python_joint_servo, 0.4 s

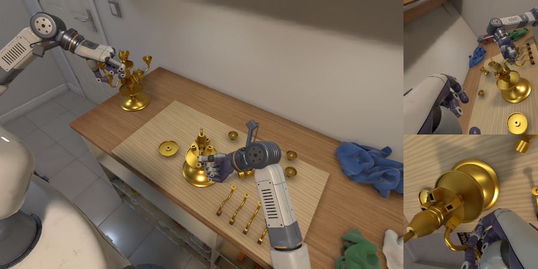R joints 50 36 -39 107 100 -90 114, 446 -34 1027, -46 87 -14, 27 -2 -96, 0, tips 18 37 106, 20 54 108, 7 45 62, -10 43 56, -22 42 51. L joints 102 81 -72 105 131 -72 -33, 458 300 1195, 13 -27 -96, -43 85 -30, 25, tips 17 -19 106, 17 -74 107, 6 -44 74, -10 -40 66, -21 -39 60. Torso joints 675. Base. Camera 131 -288 1603, 54 40 -74, 59 -81 -1
right.servo_j([0.870, 0.620, -0.684, 1.860, 1.746, -1.579, 1.993])
right.gripper.move(0.000)
right.move_thumb(0.018, 0.037, 0.106)
right.move_index(0.020, 0.054, 0.108)
right.move_middle(0.007, 0.045, 0.062)
right.move_ring(-0.010, 0.043, 0.056)
right.move_little(-0.022, 0.042, 0.051)
left.servo_j([1.781, 1.407, -1.260, 1.827, 2.278, -1.263, -0.575])
left.gripper.move(0.025)
left.move_thumb(0.017, -0.019, 0.106)
left.move_index(0.017, -0.074, 0.107)
left.move_middle(0.006, -0.044, 0.074)
left.move_ring(-0.010, -0.040, 0.066)
left.move_little(-0.021, -0.039, 0.060)
torso.move(0.675)
base.move(0.000, 0.000, 0.000)

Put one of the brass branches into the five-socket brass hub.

right.servo_j([0.860, 0.621, -0.682, 1.862, 1.740, -1.570, 1.970])
right.gripper.move(0.001)
right.move_thumb(0.019, 0.044, 0.104)
right.move_index(0.021, 0.046, 0.102)
right.move_little(-0.021, 0.042, 0.051)
left.move_middle(0.006, -0.043, 0.073)
left.move_ring(-0.010, -0.040, 0.065)
left.move_little(-0.021, -0.039, 0.059)
